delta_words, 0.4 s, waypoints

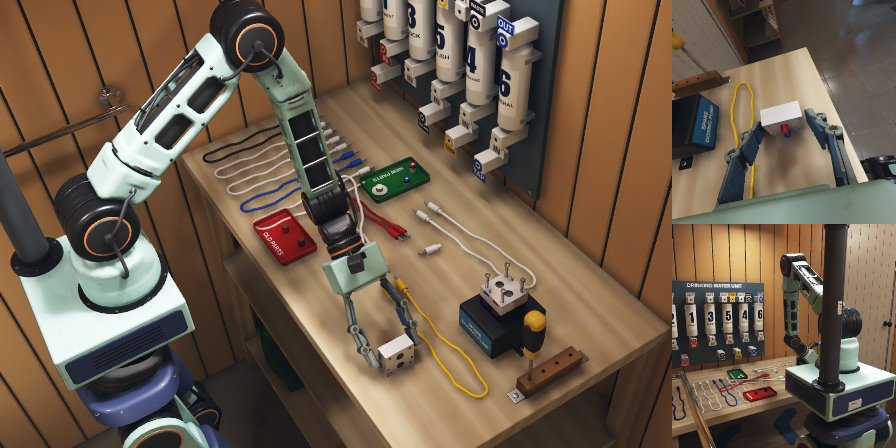R -4 1146 843, 36 70 -62, -86 0 -50, 74. Base. Camera 2037, -6 70 71, 100 9 0

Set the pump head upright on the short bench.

R left 1 close 49 B500500500
